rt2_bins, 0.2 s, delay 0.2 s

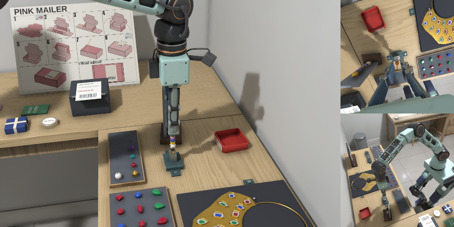R 597 58 124, -1 0 -100, -11 -99 1, 22. Base. Camera 404 -637 594, 22 82 -52, 96 -27 -2

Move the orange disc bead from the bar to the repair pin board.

0 128 128 128 128 128 128 214 128 128 128
